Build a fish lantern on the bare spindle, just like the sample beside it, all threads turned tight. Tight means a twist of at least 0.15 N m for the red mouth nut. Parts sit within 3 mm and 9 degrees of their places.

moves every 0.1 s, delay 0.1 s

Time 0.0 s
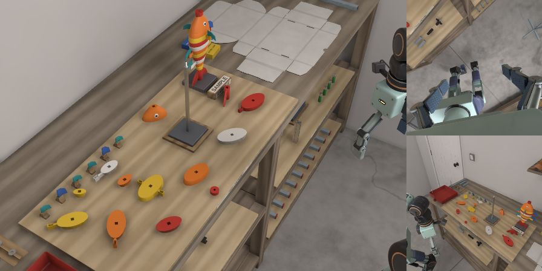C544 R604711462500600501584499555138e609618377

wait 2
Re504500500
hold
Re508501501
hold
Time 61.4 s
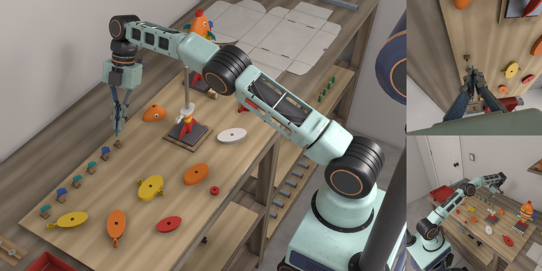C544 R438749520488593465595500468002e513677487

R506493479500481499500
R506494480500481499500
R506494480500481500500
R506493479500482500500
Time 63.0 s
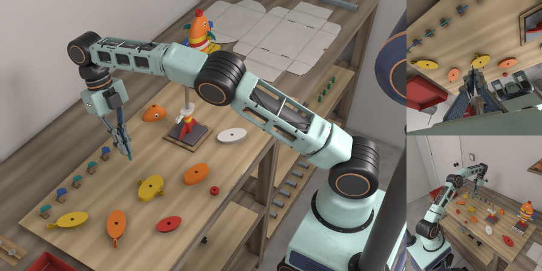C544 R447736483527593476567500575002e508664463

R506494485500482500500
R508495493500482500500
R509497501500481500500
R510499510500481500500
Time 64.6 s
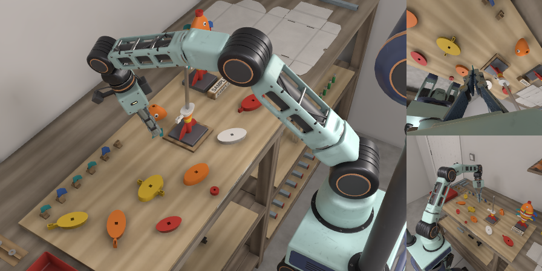C544 R466735504532594514461499592002e521645459

R512501519500481500500
R511501519499481500500e513487499
R512500519500482501500e514487499
R512500518500482501500
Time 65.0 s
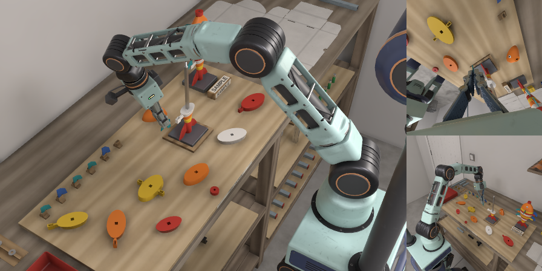C544 R472735512526594522436499577002e527640459

R512500518500482500500
R510500517500483500500
R509500515500485500500
R507500511500489500500
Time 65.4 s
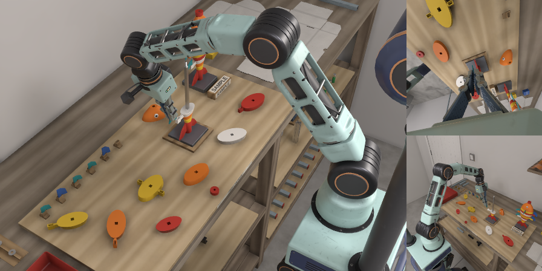C544 R476735519520594528419500559002e533635460

R504500507500493500500
R502500503
hold
hold
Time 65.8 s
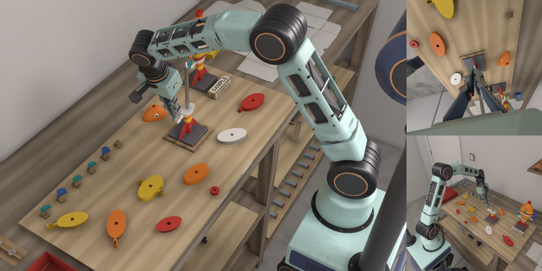C544 R478735521518594529415500553002e535634460

hold
R500501500
R499502500
R499504500501500500500
R500506500
R501507500501501499500
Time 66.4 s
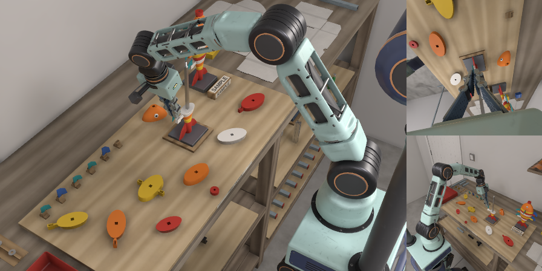C544 R477736521518594530416499553002e535635460

R500508500
R499508500
R500507501
R500505501
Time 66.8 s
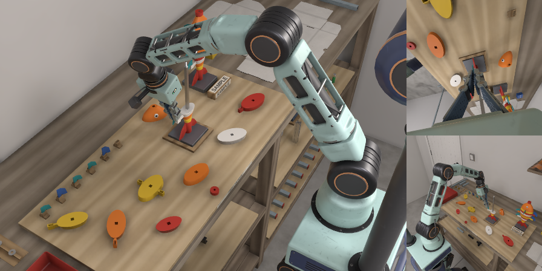C544 R478740521519593530416500554002e533636461

R500503500500500500514
hold
hold
hold
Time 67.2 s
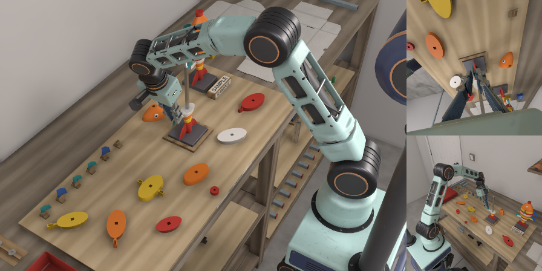C544 R478741521519593530416500554017e532636461

hold
hold
R500496500
R500492499
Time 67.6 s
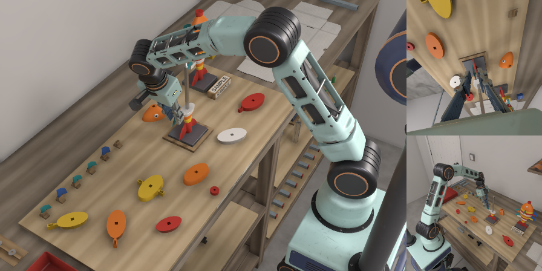C544 R478741521519593530416500554020e533636461

R500489495501501499500
R499489488502503499500
R499494478504505498500
R499501468505507496500
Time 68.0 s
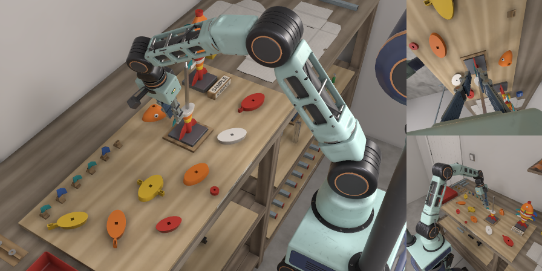C544 R477736517521592532418499557020e533635457

R498509459506509495500
R498515454507510495540
R499518453506510494540
R499518453506510494540
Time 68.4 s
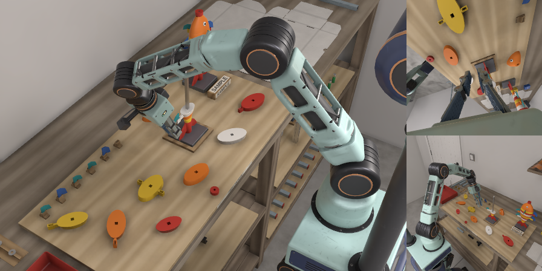C544 R476741499532587537426499567023e526639448

R498518452506511493533
R498518451506511493500
R498518451505511493500
R498518452505510493500
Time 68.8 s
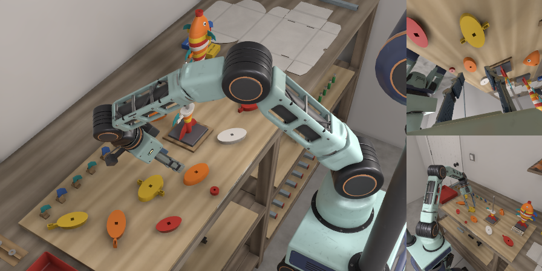C544 R475749478546580538437499578060e516648439

R498518452505510493500
R499518453504510493500
R499516457504510493500
R499513463503508494500
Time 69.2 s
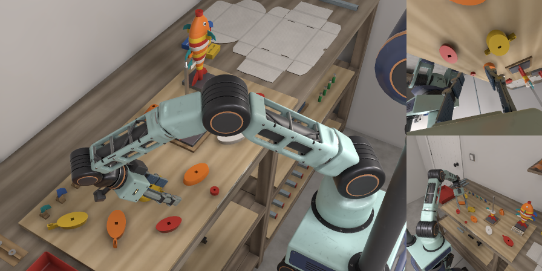C544 R474756460558573536448499586060e508658432

R499510473502506496500
R500506484501504498500
R500503493500502499500
hold
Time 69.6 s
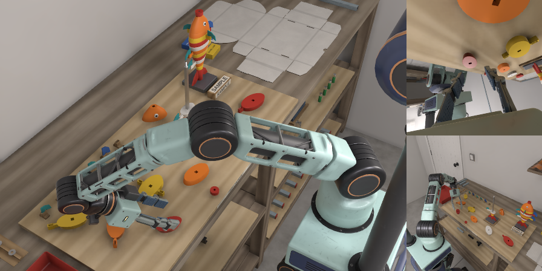C544 R473760447566567533457499590060e503669428

hold
R500500500
hold
R500503500
R500506500
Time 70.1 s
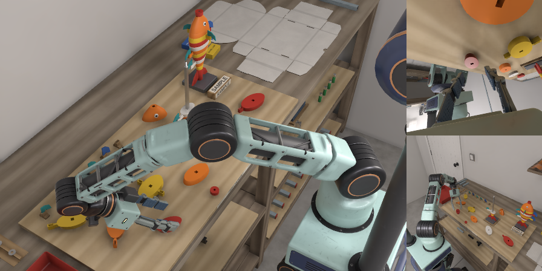C544 R473760447567567532457499590060e503669428

R500510500
R499512500
R499513500
R500512500
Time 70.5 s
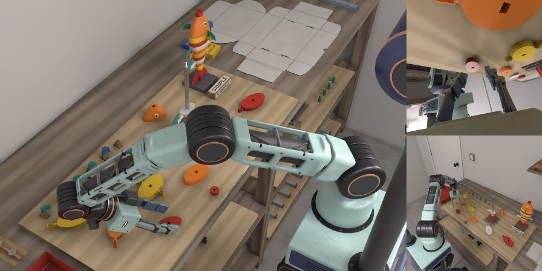C544 R473764447567567532457499590060e502671428

R500508500
R500504500
hold
hold
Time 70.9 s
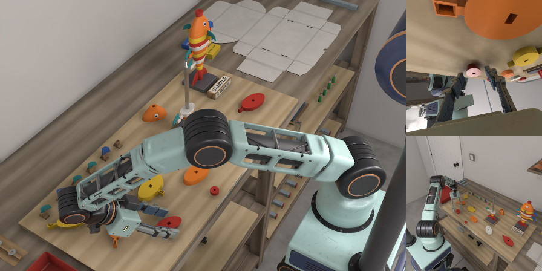C544 R473768447567567532457499590060e501673428

R500500500500499500473
hold
R500500500500500500500
hold
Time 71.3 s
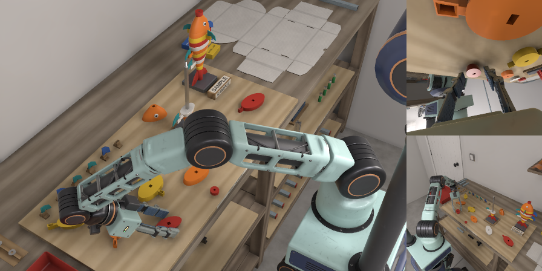C544 R473768447566567533456499590044e501673427

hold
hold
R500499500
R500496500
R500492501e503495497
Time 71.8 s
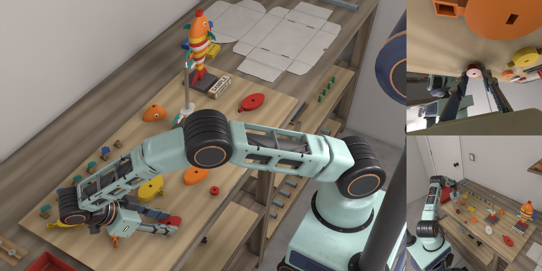C544 R473768447566567533456499590038e501673428

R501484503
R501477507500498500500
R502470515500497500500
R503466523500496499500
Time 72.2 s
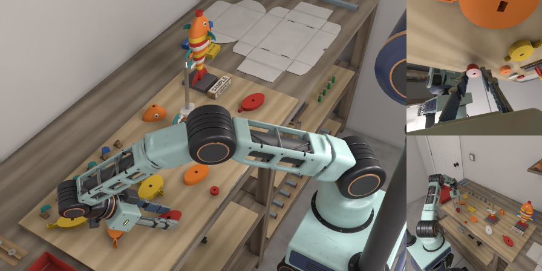C544 R474760449566568534455499589038e504666428

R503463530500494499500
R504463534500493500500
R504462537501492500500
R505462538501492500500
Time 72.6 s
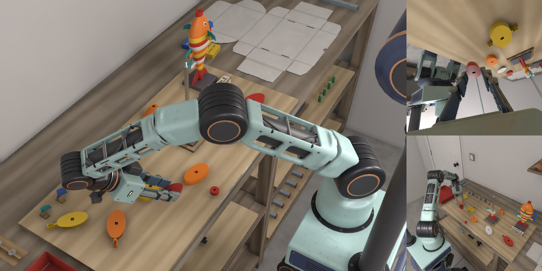C544 R476744463562568539447499585038e511654432

R504464536500493499500
R504462537500493499500
R504463536501492500500
R505463536501492500500
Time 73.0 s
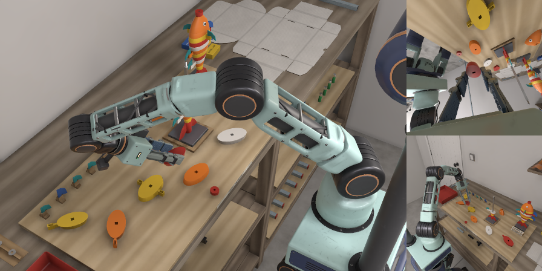C544 R477730477559567545439500579038e517647436

R504463536501493500500
R504463537500493499500
R504464536500492499500
R505463537501492500500
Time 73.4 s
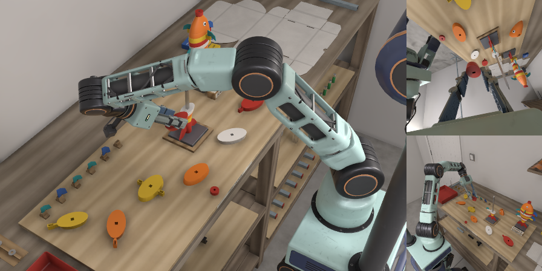C544 R480711495553567552430500571038e527638442

R505468538501493500500
R505473541501493500500
R505481545501492500500
R505488547500492500500
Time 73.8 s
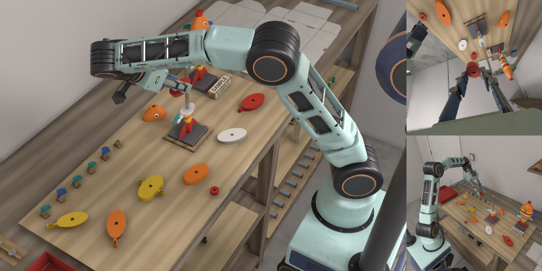C544 R483698512547567558422499563038e533633447

R505493545500493500500
R504496540501494500500
R503497528501495500500
R502498517
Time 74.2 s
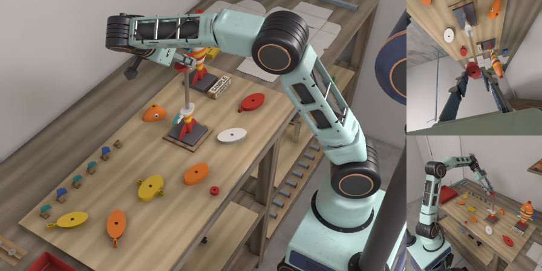C544 R485695529542567562417500556038e535633451

R501499508
R500500503500499500500
hold
hold
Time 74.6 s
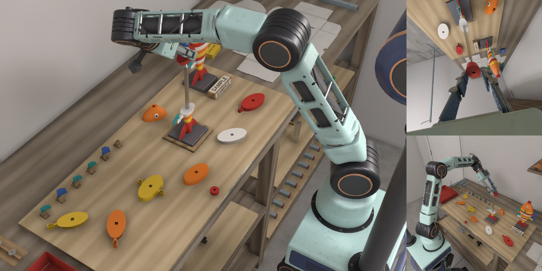C544 R486695533540566563415500553038e536632452

hold
R500500500499500501500
hold
R500500500497500502500
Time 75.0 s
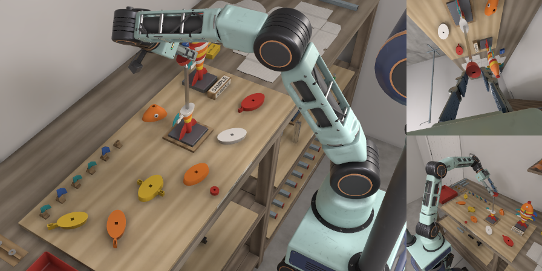C544 R486695533539567563415500553038e536632452

R500500500496500503500
R500500501495500504500
R501501501494500504500
R501503500495500504500
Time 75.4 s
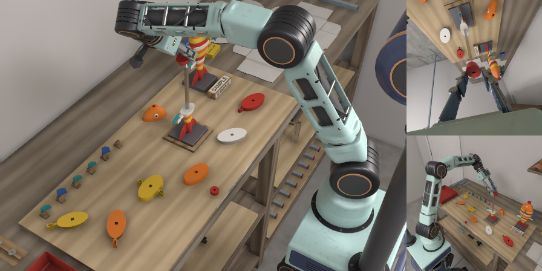C544 R486695534535574558415499553038e538631454

R500505500496500503500
R500508500
R500511500
R500514500
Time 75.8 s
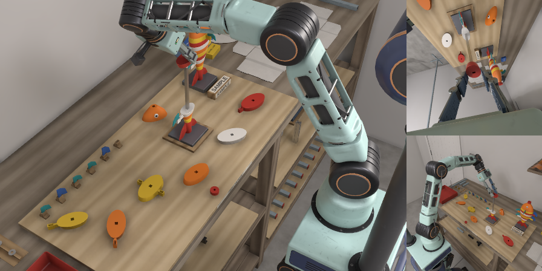C544 R486698534533577555415499553038e539631454

R500516500
R500523500
R500530500
R500536500
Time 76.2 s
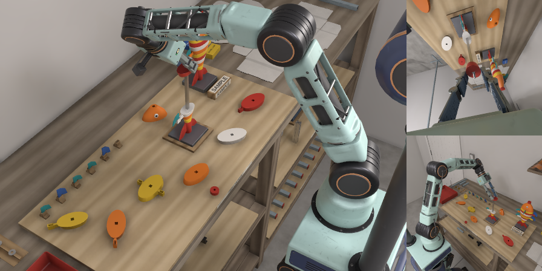C544 R486706534533576555415499553038e538631455

R500539500e489507499
R499541500e487508499
R500541500e487509501
R500538500
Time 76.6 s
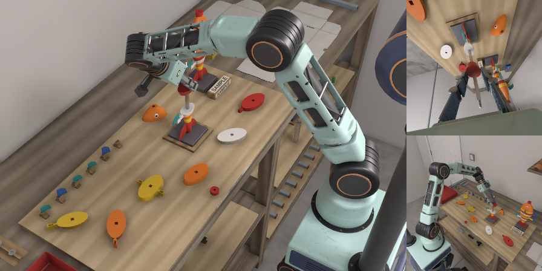C544 R486726534534576555415499553038e532635455

R500535500
R500527500499500501500
R500520500
R500510500
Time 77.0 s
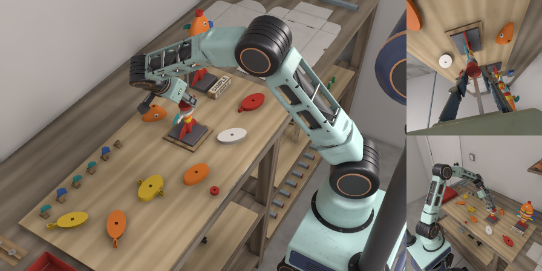C544 R486738534533577555415498553038e527639456

R500505500500500500517
hold
hold
hold
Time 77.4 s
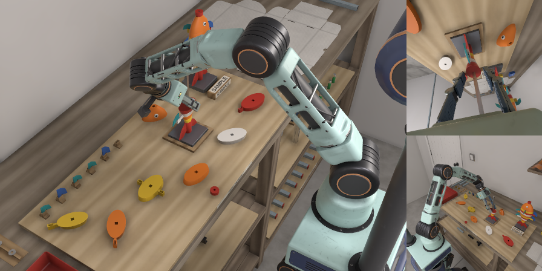C544 R486739534533577555415498553055e527639456

hold
hold
R498497497
R495494492
R490490485
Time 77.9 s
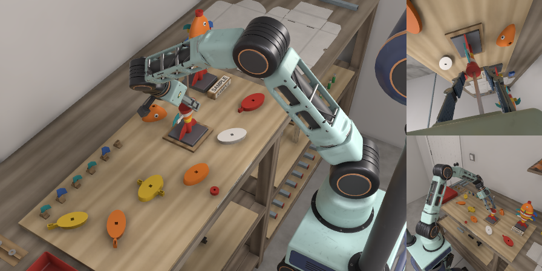C544 R485738532533577555415498553055e527639456

R486487479499501500500
R482489474497503502500
R478495471494504504500
R474503468491506506500
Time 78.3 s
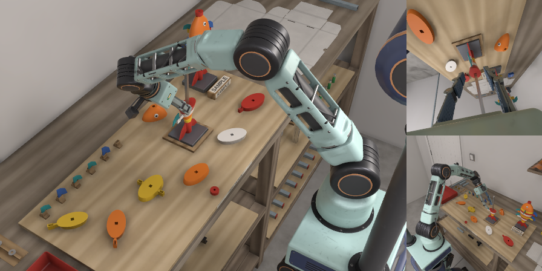C544 R477734521532580550417498556055e526639454

R471510466488508508500
R469513465487509509500
R469513465487510510511
R469514465487510511500
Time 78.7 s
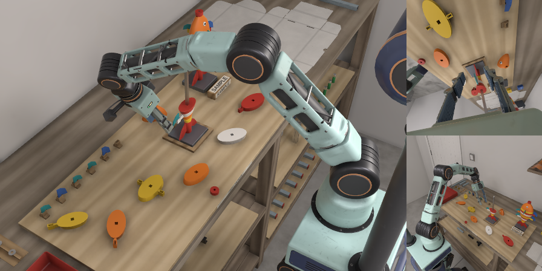C544 R464738507526591531426499567056e522643456

R469514465488510512500
R469514465488510512500
R468514464488509513500
R469514466489509513500
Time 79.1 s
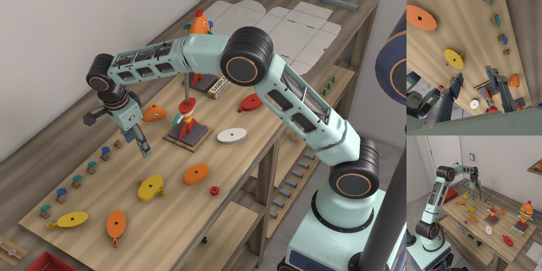C544 R450745492512599512436499577066e520646458

R469513465490509513500
R469513465490509513500
R468513465490510514500
R469513466491510515500
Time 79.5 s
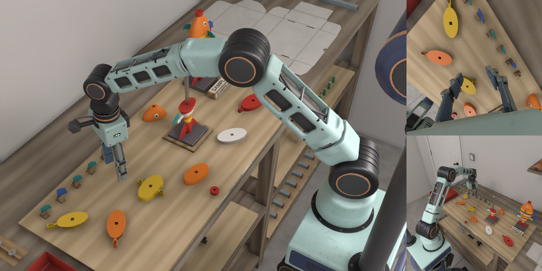C544 R436750477493600497448499585066e519647458

R469513466491510515500
R469513465492509515500
R469513467493509515500
R472512469494508514500
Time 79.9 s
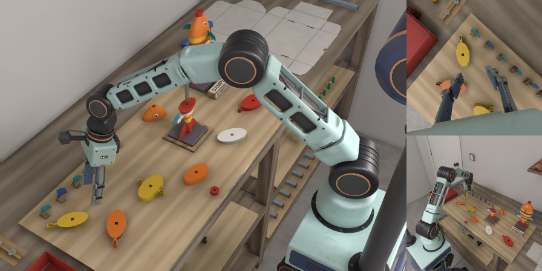C544 R423755464473596489459499591066e519647458

R476510473495507513500
R482508479496506510500
R488505486497504506500
R494502494499501503500
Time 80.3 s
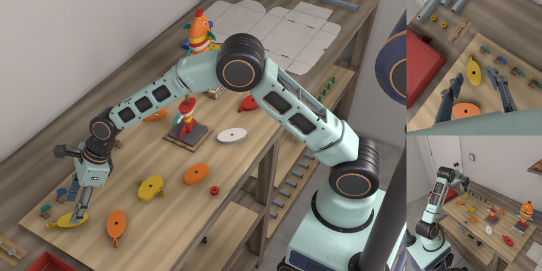C544 R413759453456589486469500595066e517649456

hold
R501500500500500501500
hold
hold
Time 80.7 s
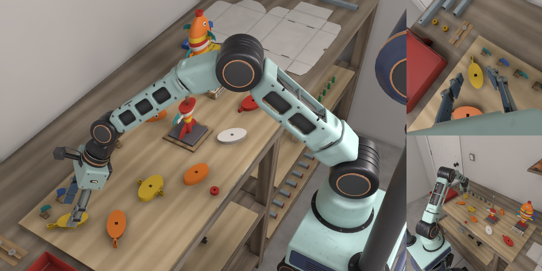C544 R413760452455588486470500595066e517649457

R500503500
R500507500
R500511500
R500512500e495505498
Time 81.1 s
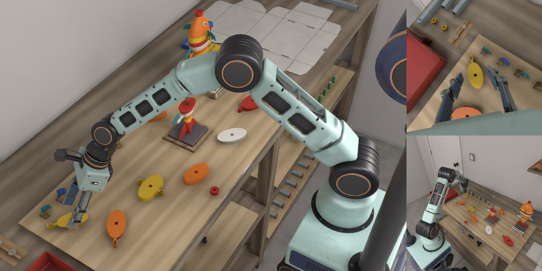C544 R413761452455588486469500595066e517649457

R500513500
R500511500
R500508501
R500504501
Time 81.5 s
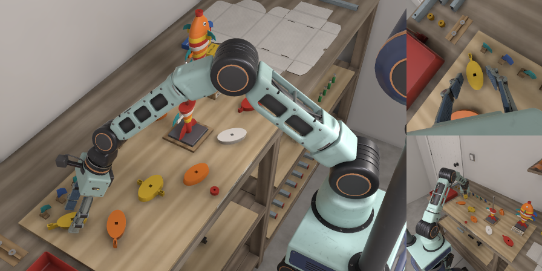C544 R413767452455588486469500595066e515652457

R500502500
hold
R500500500500500500473
R500500500
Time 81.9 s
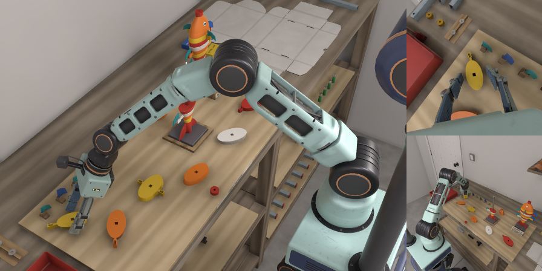C544 R413767452455588486469500595065e514652457

hold
hold
hold
hold
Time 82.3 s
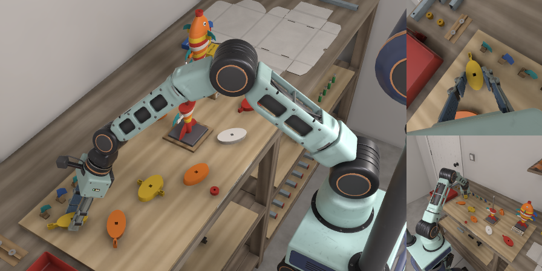C544 R413767453455588486469500595043e514652457

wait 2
R500496500
R500490500
R501482501500502500500
R502475503500505500500
R505468505500509500500
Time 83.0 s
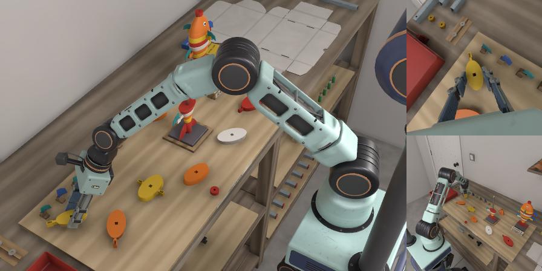C544 R413762453454588487471500596043e517648455

R507464508500513499500
R509463510500516499500
R509462512500518500500
R510463512501518500500
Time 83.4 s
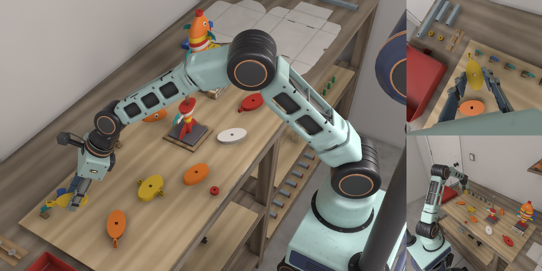C544 R417746457453588496492500600043e526639446

R510463512501519499500
R510463512500519499500
R509463512500519500500
R510462513500519500500
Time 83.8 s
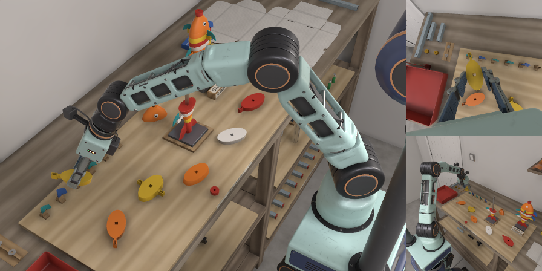C544 R421730462453588509520500598043e534633437

R510462512501519500500
R510462513501519500500
R509463513500519499500
R509463513500519499500
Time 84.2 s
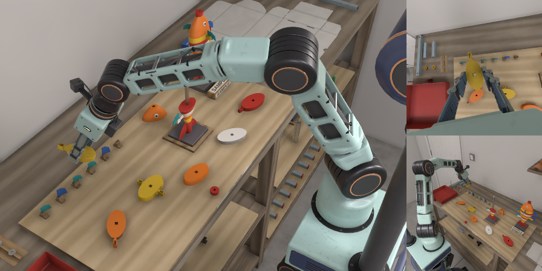C544 R425715466457588521543500590043e538630433

R510464512500519500500
R512467513500519500500
R514471516500519500500
R517481522501519500500
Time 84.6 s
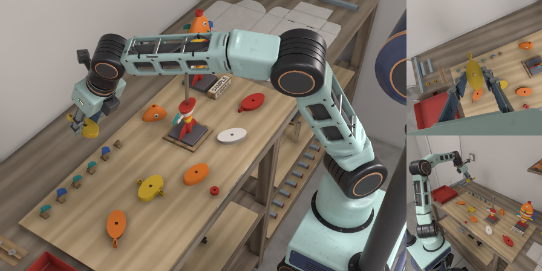C544 R431698473465588533570501572043e541629429

R521489525501519500500e501501495
R525495529500519499500e501500497
R526499530500519499500
R526501532500519500500
